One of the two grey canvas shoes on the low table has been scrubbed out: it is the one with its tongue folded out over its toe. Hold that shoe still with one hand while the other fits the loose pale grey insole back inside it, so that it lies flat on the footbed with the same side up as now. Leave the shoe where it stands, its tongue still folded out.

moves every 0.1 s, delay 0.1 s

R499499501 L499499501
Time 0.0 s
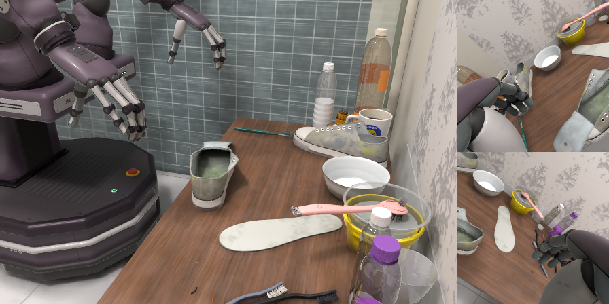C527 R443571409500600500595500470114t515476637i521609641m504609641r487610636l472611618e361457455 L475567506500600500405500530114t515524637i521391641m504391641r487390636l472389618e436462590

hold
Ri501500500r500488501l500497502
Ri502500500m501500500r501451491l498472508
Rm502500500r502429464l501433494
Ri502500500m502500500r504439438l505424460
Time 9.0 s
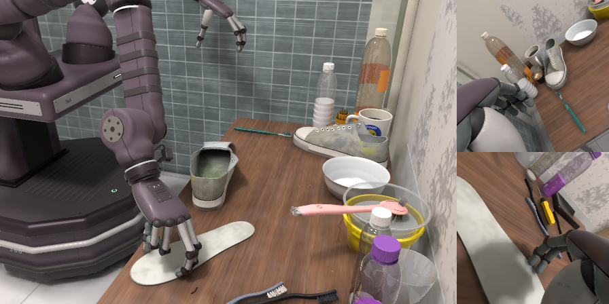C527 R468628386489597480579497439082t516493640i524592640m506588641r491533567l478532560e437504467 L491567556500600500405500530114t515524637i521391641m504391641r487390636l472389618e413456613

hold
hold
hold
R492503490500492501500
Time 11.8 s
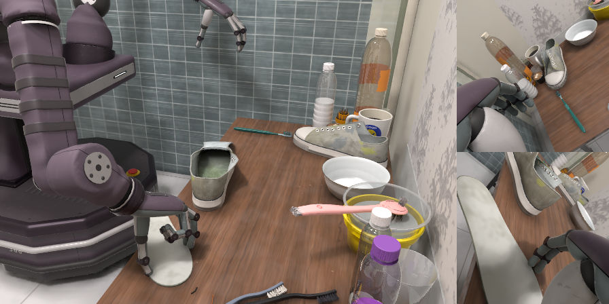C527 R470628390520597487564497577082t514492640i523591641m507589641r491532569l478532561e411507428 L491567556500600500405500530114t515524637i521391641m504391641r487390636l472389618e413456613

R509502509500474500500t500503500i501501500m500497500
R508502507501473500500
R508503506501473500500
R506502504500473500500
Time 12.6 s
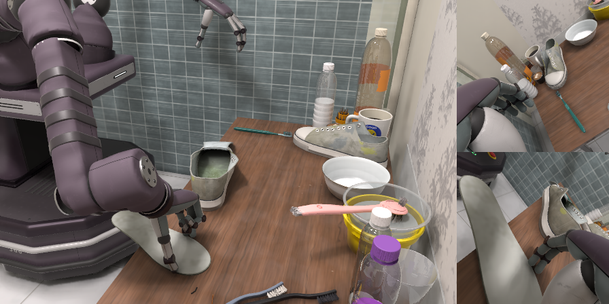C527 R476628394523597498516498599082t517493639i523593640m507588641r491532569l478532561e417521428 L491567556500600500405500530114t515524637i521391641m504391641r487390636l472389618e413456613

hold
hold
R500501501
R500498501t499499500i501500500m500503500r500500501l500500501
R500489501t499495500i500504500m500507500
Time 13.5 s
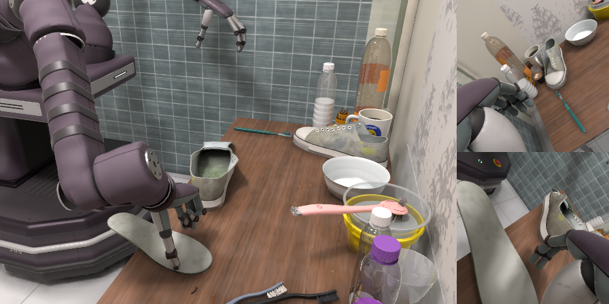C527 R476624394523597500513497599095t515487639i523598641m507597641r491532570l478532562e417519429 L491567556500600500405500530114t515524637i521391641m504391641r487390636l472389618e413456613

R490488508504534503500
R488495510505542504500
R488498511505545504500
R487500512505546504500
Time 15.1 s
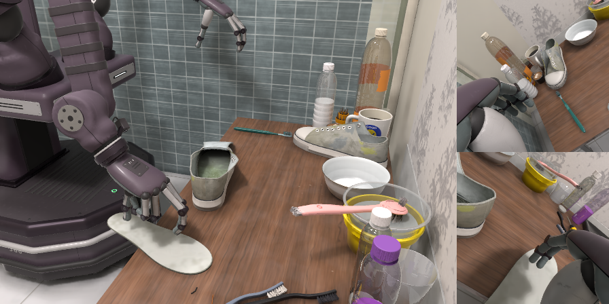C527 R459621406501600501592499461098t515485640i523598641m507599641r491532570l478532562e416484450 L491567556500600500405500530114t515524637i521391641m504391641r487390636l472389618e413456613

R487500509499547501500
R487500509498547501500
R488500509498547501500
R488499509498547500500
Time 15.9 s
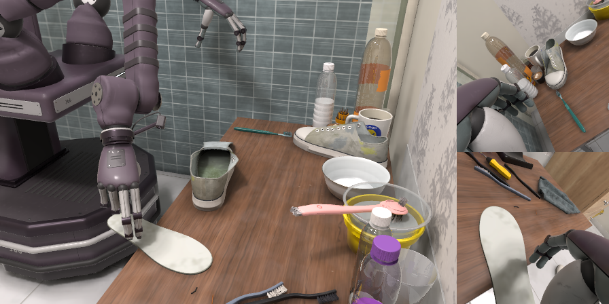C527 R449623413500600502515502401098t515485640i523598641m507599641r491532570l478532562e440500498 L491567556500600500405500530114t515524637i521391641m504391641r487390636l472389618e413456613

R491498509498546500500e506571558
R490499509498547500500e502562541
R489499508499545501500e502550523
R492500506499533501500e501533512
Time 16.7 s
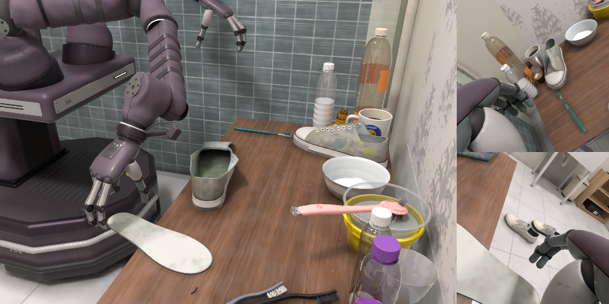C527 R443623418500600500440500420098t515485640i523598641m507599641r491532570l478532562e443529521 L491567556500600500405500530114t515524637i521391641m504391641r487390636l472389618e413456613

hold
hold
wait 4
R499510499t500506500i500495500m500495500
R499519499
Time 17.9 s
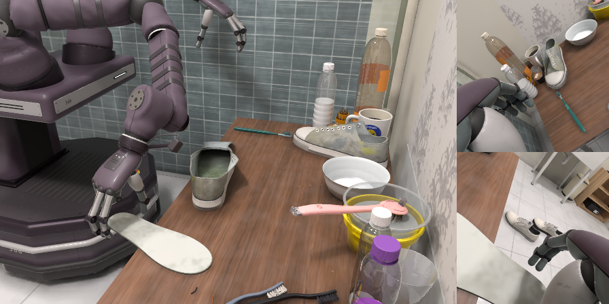C527 R443630417500600500440500420083t515493640i523591640m506592641r491532570l478532562e444533520 L491567556500600500405500530114t515524637i521391641m504391641r487390636l472389618e413456613

R499518500t500501500i500499500
Rt500505501i500497500m500497500
Rt500499500
hold
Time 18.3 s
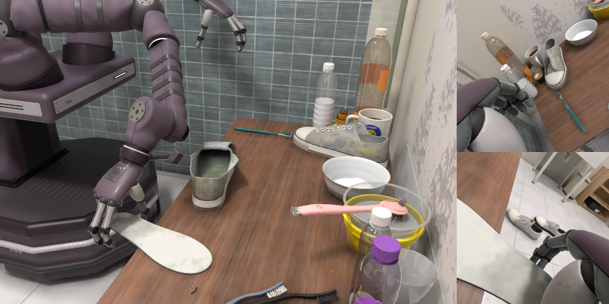C527 R443636417500600500440500420078t515496640i523589640m506590640r491532570l478532562e444538519 L491567556500600500405500530114t515524637i521391641m504391641r487390636l472389618e413456613

Rt500498499
hold
Rt500505500i500494500m500494500
Rt500512500i500488500m500488500
Rt500512500i500488500m500488500
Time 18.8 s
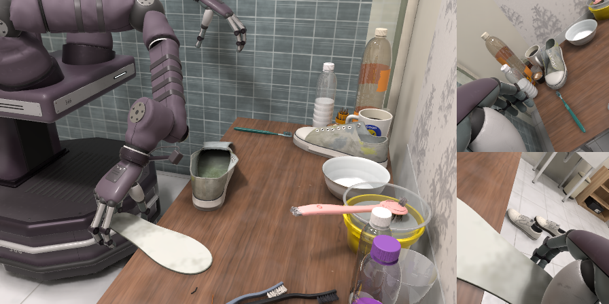C527 R443636417500600500440500420077t515496639i523588641m506588641r491532570l478532562e444538519 L491567556500600500405500530114t515524637i521391641m504391640r487390636l472389618e413456613

Rt500510500i500488500m500488500
Rt500508500i500488500m500488500
Ri500495500m500495500
Rt500505500i500495500m500495500
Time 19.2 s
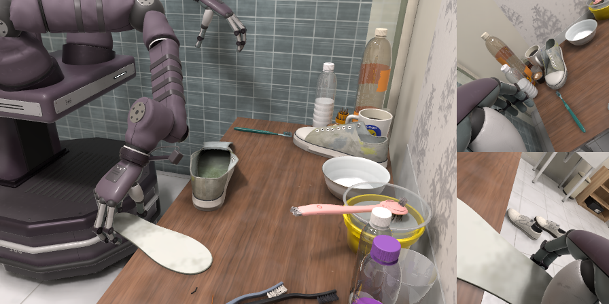C527 R443636417500600500440500420047t515509640i523571641m506572641r491532570l478532562e444538519 L491567556500600500405500530114t515524637i521391641m504391641r487390636l472389618e413456613

Rt500506500m500497500
Rt500497500m500497499
Rt500503500i500494499m500494499r500500498l500500498
Rt500508499i499492498m500493498r500500496l500500497
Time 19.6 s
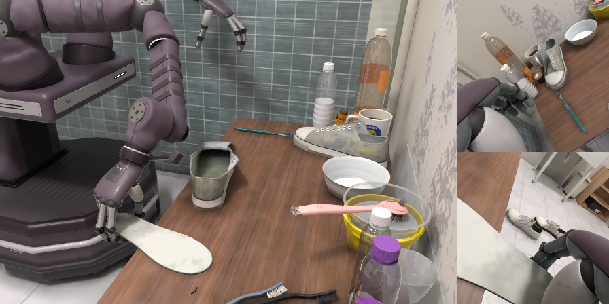C527 R443636417500600500440500420037t515515640i523567641m506566640r491532570l478532562e444538519 L491567556500600500405500530114t515524637i521391641m504391640r487390636l472389618e413456613

Rt500512498i499491498m500492498
Rt500512498i499492498m500494498r500501496l500501497
Rt501507499i500493499m500496500r500501496l500501497
Rt501502500i500494500m500500501l500501497
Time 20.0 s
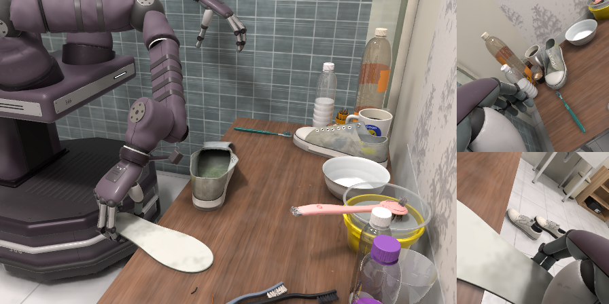C527 R443636417500600500440500420027t515519639i523563640m506558638r491532565l478532559e444538519 L491567556500600500405500530114t515524637i521391641m504391641r487390636l472389618e413456613

Rt501500501i500496500r500501497l500501497
Rt501499501m500503501r500501498
Rt501500500i499497499r500501499l500500499
Rt501500500i499498500m500502501r500500502l500499501
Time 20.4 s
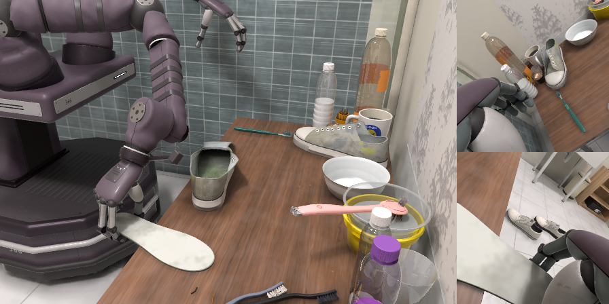C527 R443636417500600500440500420029t515516639i524562641m506558639r491534561l478534555e444538519 L491567556500600500405500530114t515524637i521391641m504391641r487390636l472389618e413456613

R500498500i500499500r500499503l500499503
R500494500t501500500r500499504l500499504
R500488500m500501500r500499504
R501479499l500499503
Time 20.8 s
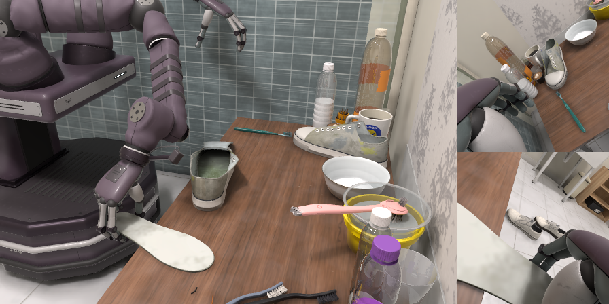C527 R443636417500600500440500420031t516514639i524562641m506560640r491533564l478533558e444537519 L491567556500600500405500530114t515524637i521391641m504391641r487390636l472389618e413456613

R502473498r500499502
R503467496r500500502
R505464496t499500500l500500501
R506461495
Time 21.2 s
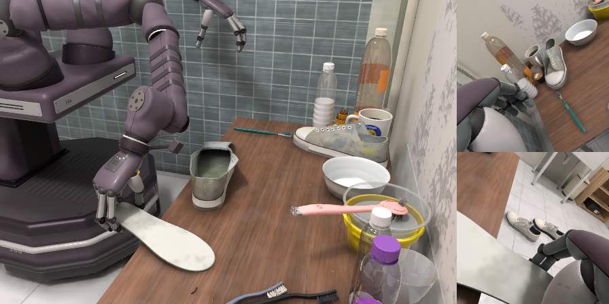C527 R444629417500600500440500420032t516514639i524562641m506560640r491532567l478532560e444533519 L491567556500600500405500530114t515524637i521391641m504391641r487390636l472389618e413456613

R507459494e498479501
R508458494t500501500e497480502
R508459493e498482499
R506470495
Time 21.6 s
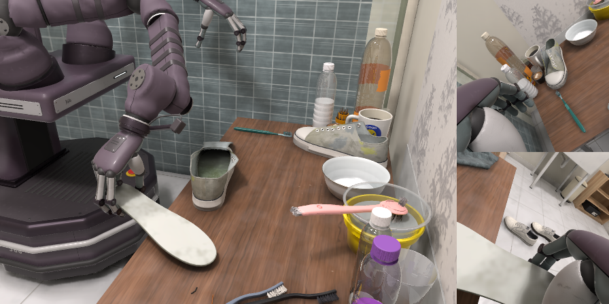C527 R446616415500600500440500420033t515513639i524562641m506561640r491533568l478532561e443526520 L491567556500600500405500530114t515524637i521391641m504391641r487390636l472389618e413456613

Rr500499501
hold
R500498500
Rl500500501
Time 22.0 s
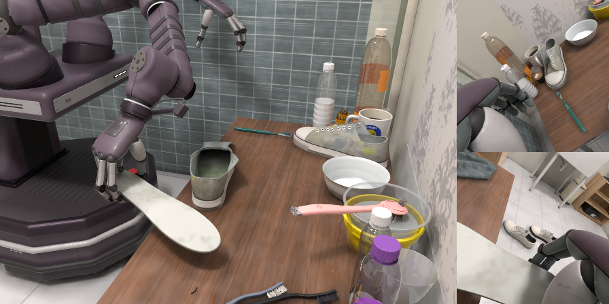C527 R448609414500600500440500420033t515513639i524562641m506561640r491532569l478532561e443522520 L491567556500600500405500530114t515524637i521391641m504391641r487390636l472389618e413456613

hold
R500496500500499500500
R504481499500493500500
R509463499499486501500
R514448499499481502500
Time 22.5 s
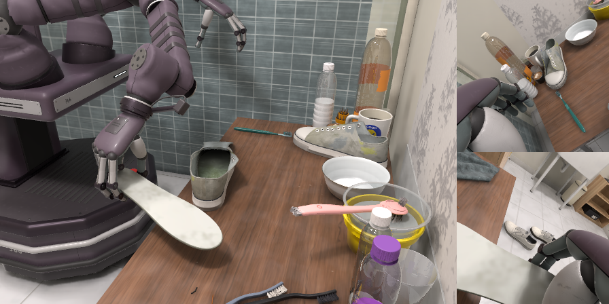C527 R448607414500600500442500418033t515513639i524562641m506561640r491532569l478532562e443521520 L491567556500600500405500530114t515524637i521391641m504391641r487390636l472389618e413456613

R517442499498478502500
R521444499499477503500
R526450498498475503500
R524463499499474503500
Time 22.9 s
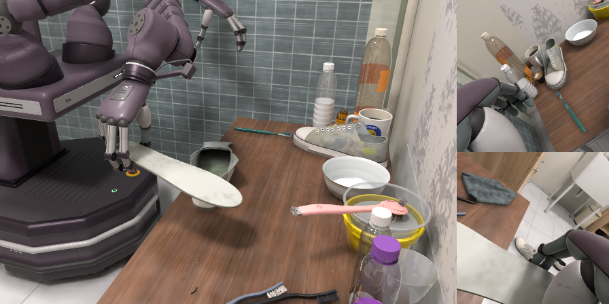C527 R454590413497600498463497407033t515513639i524562641m506561640r491532569l478532562e439510523 L491567556500600500405500530114t515524637i521391641m504391641r487390636l472389618e413456613

R519476499498474503500
R514486500498474502500
R512492500498474502500
R511494500499474502500
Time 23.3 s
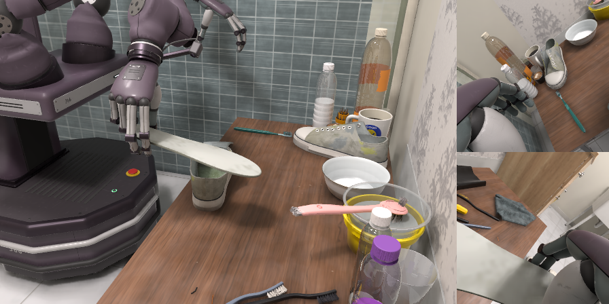C527 R460582413495600495490495401033t515513639i524562641m506561640r491532569l478532562e435501524 L491567556500600500405500530114t515524637i521391641m504391641r487390636l472389618e413456613

R512495500499474503500
R512496499498474503500
R512496499498474502500
R513497499498474502500
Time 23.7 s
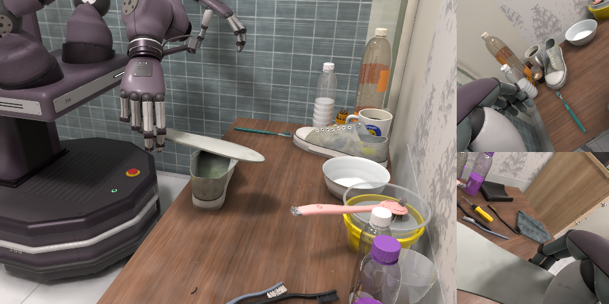C527 R464580413493599492519494402033t515513639i524562641m506561640r491532569l478532562e431492521 L491567556500600500405500530114t515524637i521391641m504391641r487390636l472389618e413456613

R513497500499474502500
R514498500499474502500
R515499500499474502500 L499500497499500500500
R515499500498474502500 L499507481494497501500
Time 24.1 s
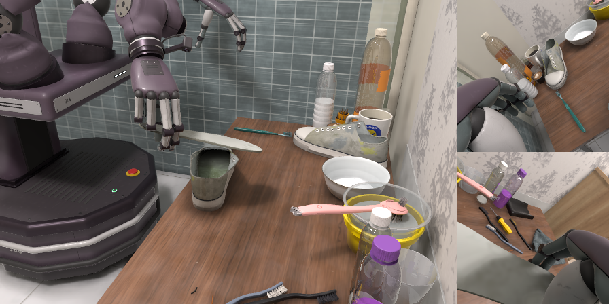C527 R468580412493599489545493411033t515513639i524562641m506561640r491532569l478532562e427483514 L491567556500600500405500530114t515524637i521391641m504391641r487390636l472389618e413456613

R515499499498474502500 L499516462488495502500
R515500499499474502500 L499523446484493503500
R515500499499473502500 L499527439482492503500
R515500499499473502500 L499527436481491503500
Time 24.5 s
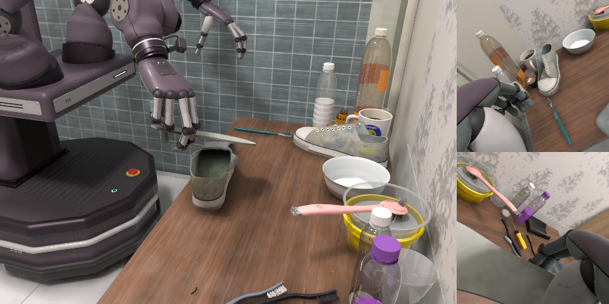C527 R473580412493599485568494427033t515513639i524562641m506561640r491532569l478532562e422474503 L491572545498599488403501525114t515524637i521391641m504391640r487390636l472389618e420458612

R515499499499473502500 L499528436480491503500
R515499500499474502500 L499529436480491503500
R515499499499474502500 L499530436480491503500e551532474
R515499500499474502500 L499533438480491503500e555541479
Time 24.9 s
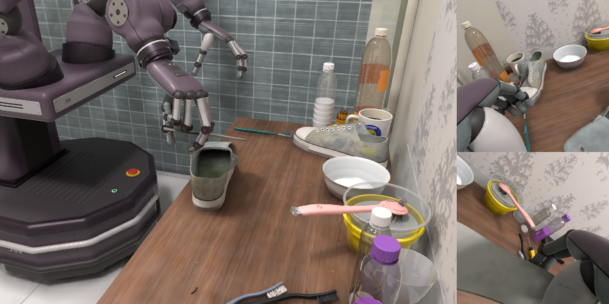C527 R478581412495598482587496450033t515513639i524562641m506561640r491532569l478532562e415468488 L491581524496595468401501516114t515524637i521391641m504391640r487390636l472389618e435463602

R515499499499474502500 L499536442482492503500e557549482
R515498499499474502500 L499538449486494502500
R514498499499475502500 L500539457
R510498499499482501500 L499542464
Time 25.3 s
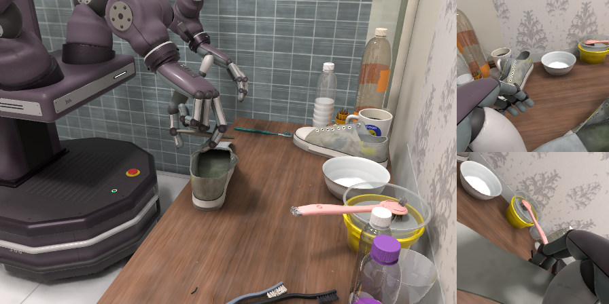C527 R483581411497598480597498476033t515513639i524562641m506561640r491532569l478532562e408466473 L490593506495588452400499509114t515524637i521391641m504391640r487390636l472389618e452476596

R506497499499489500500 L500542470
L499532480
L499518489
hold
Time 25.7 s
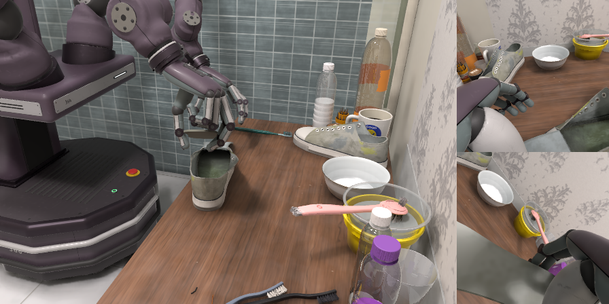C527 R485581411499598478599499489033t515513639i524562641m506561640r491532569l478532562e403466464 L490605497496587450400499508114t515524637i521391641m504391640r487390636l472389618e463489588

hold
R499499501
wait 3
R499499502 L500499501
L501499502
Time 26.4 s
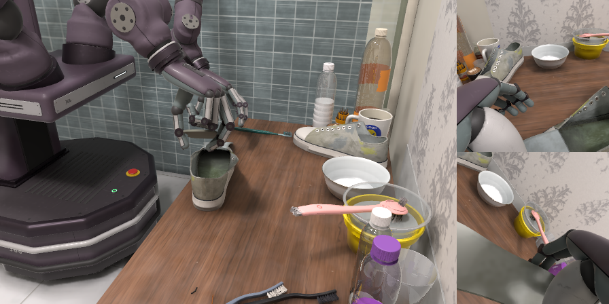C527 R485581411499598478599499489033t515513639i524562641m506561640r491532569l478532562e403466463 L490605496496587450400500508114t515524637i521391641m504391640r487390636l472389618e464491587

R499498502
hold
hold
hold
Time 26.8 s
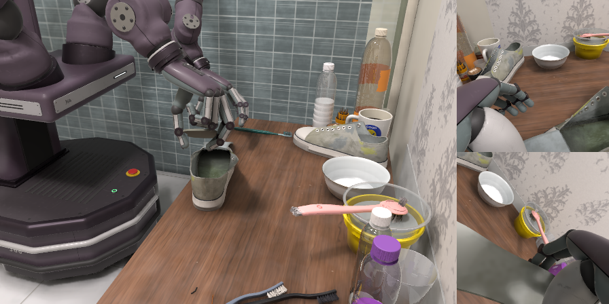C527 R485580411499598478599499489033t515513639i524562641m506561640r491532569l478532562e403466464 L491605496496587450400500508114t515524637i521391641m504391640r487390636l472389618e464491587

R500502502 L499511494
R500505504499501501500 L498522487
R500508505498501501500 L498532481
R499509505497502501500 L498534480e517537480
R499509505496502501500 L498531482
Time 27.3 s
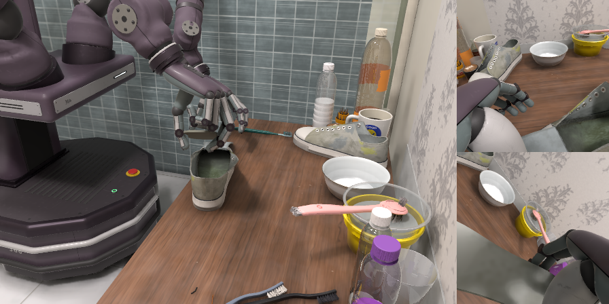C527 R485582412498597478599499489033t515513639i524562641m506561640r491532569l478532562e405466465 L490611493496587450400500508114t515524637i521391641m504391640r487390636l472389618e467496584

R499508505 L498527484
L498523486
R499502502 L499521488
L499515492
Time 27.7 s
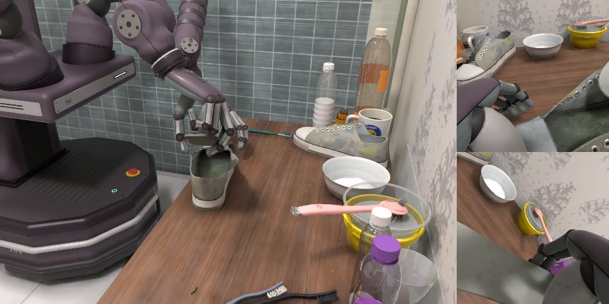C527 R485584413497597475599500487033t515513639i524562641m506561640r491532569l478532562e409467470 L490620488496587450400500508114t515524637i521391641m504391640r487390636l472389618e471505579

hold
hold
L499500500
hold
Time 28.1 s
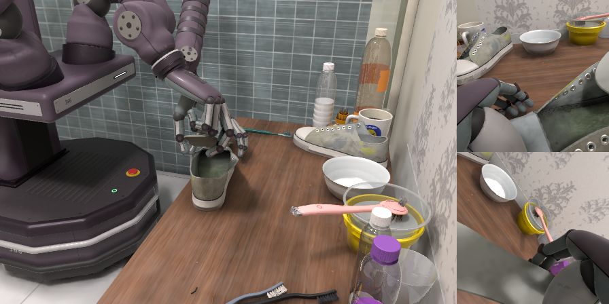C527 R485585413497597474599500487033t515513639i524562641m506561640r491532569l478532562e409467471 L490624486496587450400500508114t515524637i521391641m504391640r487390636l472389618e472509576

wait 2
Lt500495502i500506500m500506500r500506500l501504502
Lt500489502i500512500m500512500r500512500l501510503
Lt500489502i500512500m500512500r500512500l500510502
Lt500487501i500512500m500512500r500512500l500513500
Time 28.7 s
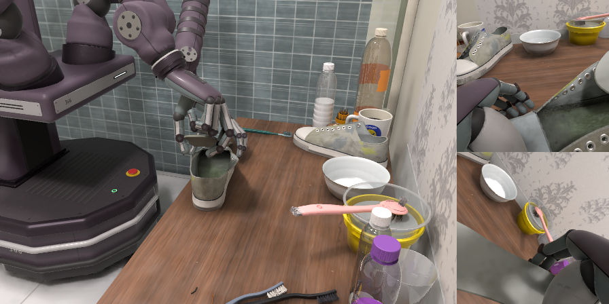C527 R485585413497597474599500487033t515513639i524562641m506561640r491532569l478532562e409467471 L490624486496587450400500508108t515520639i521397641m504396640r488396636l472394620e472509576

Lt500496500i500499500m500512500r500512500l500510499
Lt500496501i500502500m499500500r500503500l500503500
Lt500492502i500505501m500501500
Lt500486503i500509501m500502500
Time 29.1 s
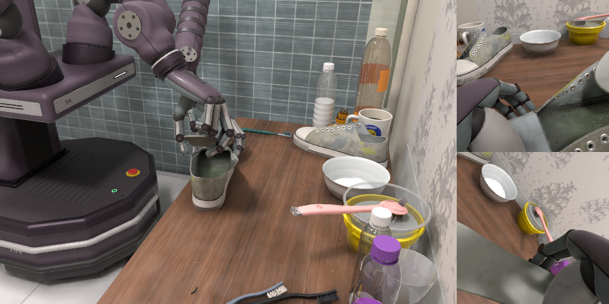C527 R485585413497597474599500487033t515513639i524562641m506561640r491532569l478532562e409467471 L490624486496587450400500508098t515514639i521401640m504403641r487408636l473406621e472509576

Lt500484503m501504500r500501500
Lt500485502r500502500
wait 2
R500501501
R500508503
R500517505
R500524507
